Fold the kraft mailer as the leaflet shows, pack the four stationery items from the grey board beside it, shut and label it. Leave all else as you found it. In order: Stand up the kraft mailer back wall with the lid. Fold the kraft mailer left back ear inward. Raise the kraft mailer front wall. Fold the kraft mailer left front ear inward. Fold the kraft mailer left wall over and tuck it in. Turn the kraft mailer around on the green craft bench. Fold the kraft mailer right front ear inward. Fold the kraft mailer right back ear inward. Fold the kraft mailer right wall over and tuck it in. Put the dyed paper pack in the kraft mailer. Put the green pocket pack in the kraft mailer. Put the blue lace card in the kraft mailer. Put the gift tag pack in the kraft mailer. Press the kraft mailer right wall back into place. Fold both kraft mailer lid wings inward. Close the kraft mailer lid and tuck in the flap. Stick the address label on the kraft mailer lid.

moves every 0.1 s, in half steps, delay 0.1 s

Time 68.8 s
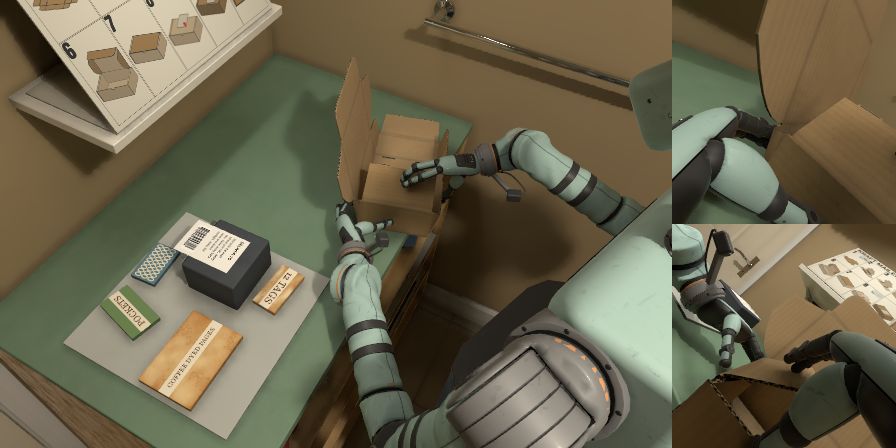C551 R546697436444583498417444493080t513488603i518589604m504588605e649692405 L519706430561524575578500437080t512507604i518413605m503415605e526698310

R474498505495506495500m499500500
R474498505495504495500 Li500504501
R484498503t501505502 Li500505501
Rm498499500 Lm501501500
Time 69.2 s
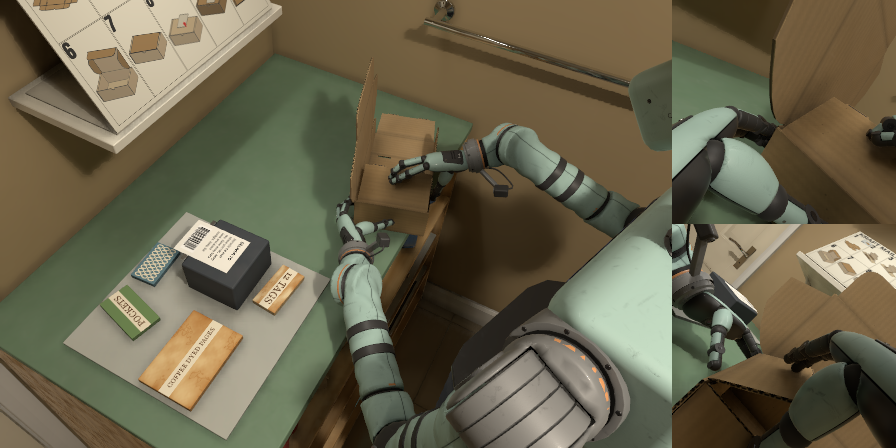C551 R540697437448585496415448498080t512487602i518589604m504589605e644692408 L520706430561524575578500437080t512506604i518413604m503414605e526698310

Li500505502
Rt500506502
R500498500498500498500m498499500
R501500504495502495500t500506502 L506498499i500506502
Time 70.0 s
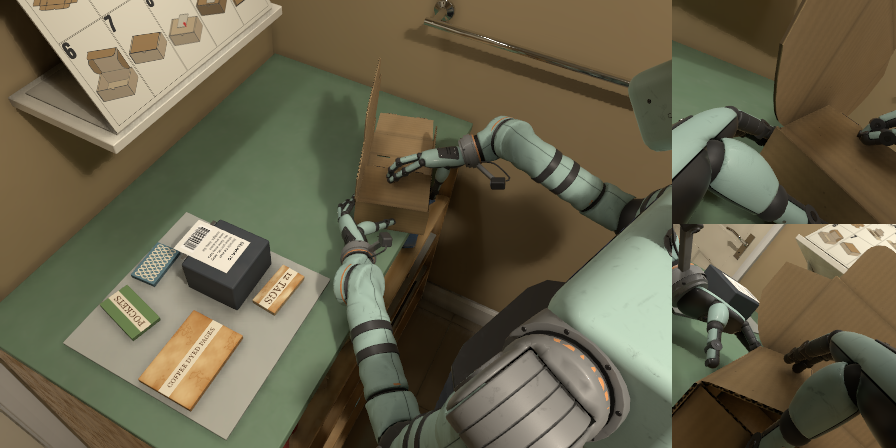C551 R540698439455589489411456505080t513489603i518589604m503590605e642690412 L520706430560524576578500438079t512506604i518414605m504414605e528698310

R493510503476508472500e473484532
R494510503476508472500m500499501
R494510501476506472500
R496512499478502472500m500499501 L506498499500496500500
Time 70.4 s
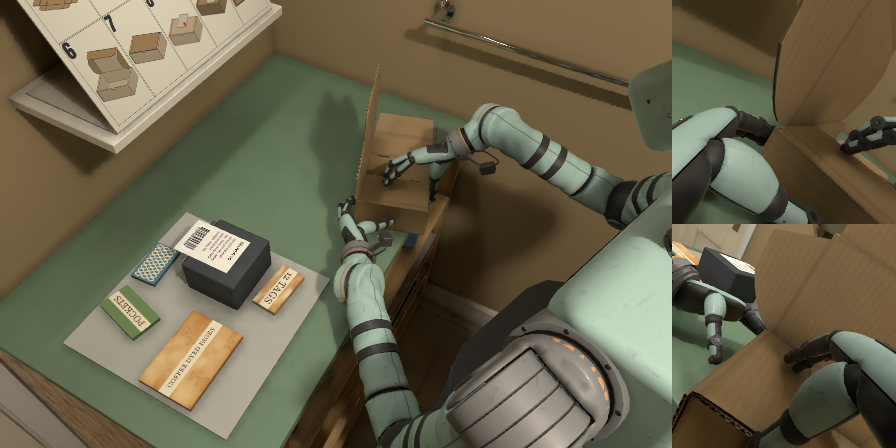C551 R539700440473593474404476516080t513490603i518589604m503590605e638686419 L520706430560524576578500438079t512506604i517415605m504415605e528698311

R497514496480500469500 L506498501500492500500
R499514496480498469500 L506498501500490500500
R499516494482496469500 L506498501500490500500m499500500
R500516490483492467500 L506498501500494500500e523502504
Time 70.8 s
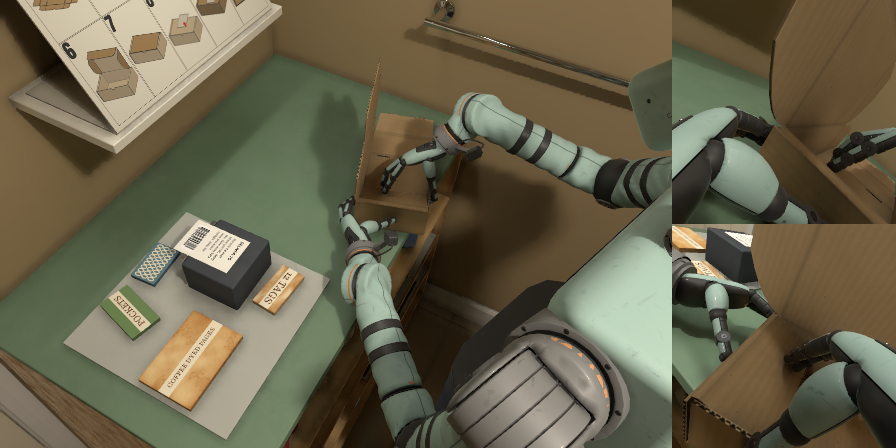C551 R539703439493591460402500517080t513490603i518589604m503591605e632680427 L521706430555524580582500443079t512506604i517415605m504414605e535699311

R503516485484488468500 Li500506502e504500501
R505516483484484470500m500498500 Li501506502
R504514481486482470500t499505501m500500499 L502498498500500498500m500501501
R501508475487480464500i500497501 Lm500501500
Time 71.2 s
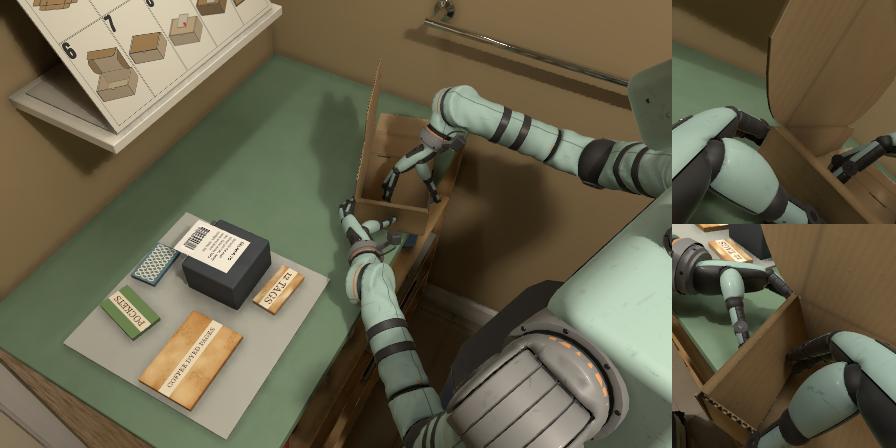C551 R541706437519584450403525506080t514490603i517591603m503589606e625674433 L521706431553524581583500445079t512506604i518415606m503414605e538699312

R499500474487482462500i501497501 Li500505501
R499498474493488475500i501497501 L496496501
R504500477498494490500 L492496502i500503500e476498501
R509504484t500502501 Lt501498501i500501500
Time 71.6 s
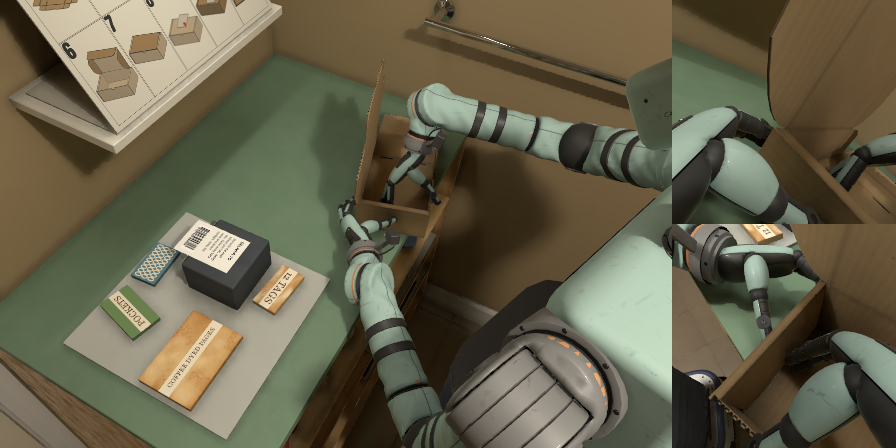C551 R541707432541575447411545495080t513492604i516589604m503589605e615667437 L520706431554524581583500445079t512509604i518419606m503415605e538699312

R513510491t500501500 L498496498t501499500i500499499m501501500
R513512493t499500500i503499501 Lt501494502i499500500
R511512494t499500500 L500498500t501489503i500503501m500503501
R507508495 Lt501496501i500496499m500499500
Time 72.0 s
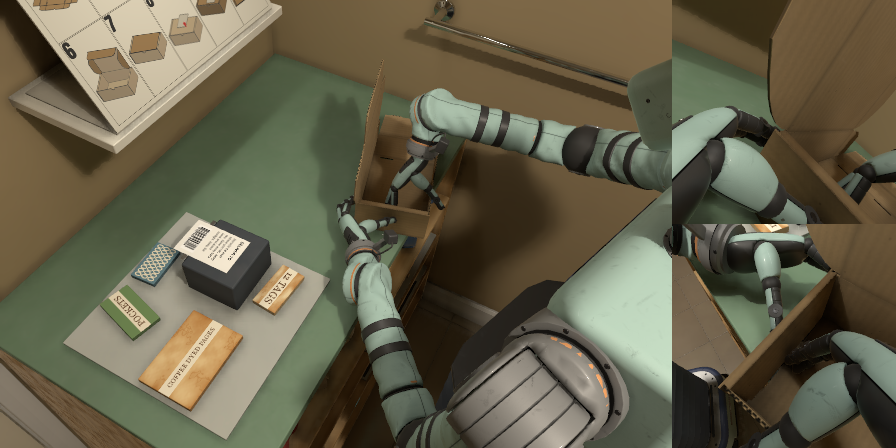C551 R544708431541574447411545495080t513492604i517589604m503589605e616668436 L520706431554524581583500444079t512509603i517419606m504416605e535699312

Rt499500500i503499500
R505506495t499500500 Lt501497501i500495499
Rm499501501 Lt502496501i500498500
Lt502495501
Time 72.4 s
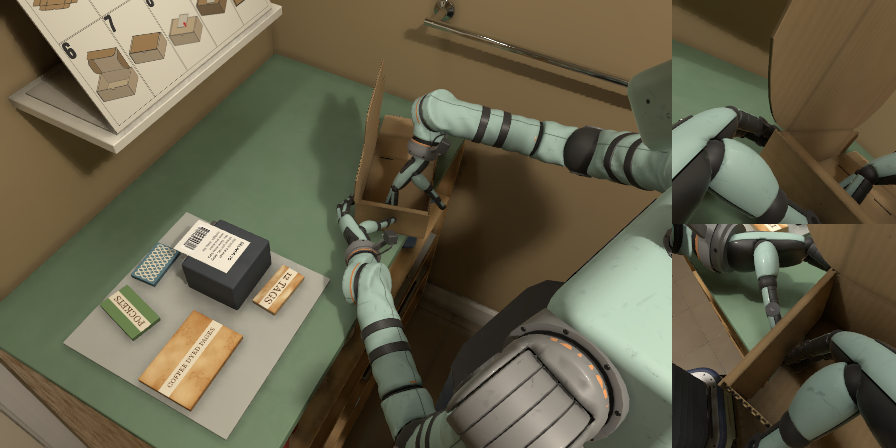C551 R544709431540575447411544495080t513489603i518589604m504589604e617669436 L520706431554524581583500444081t512510603i518414605m504415605e535699312

Rt499502500 Lt502494502
Ri502497501m498501501 Lt502494502
Ri502496501 Lt502493502e477498496
Ri502495501 Le454496493
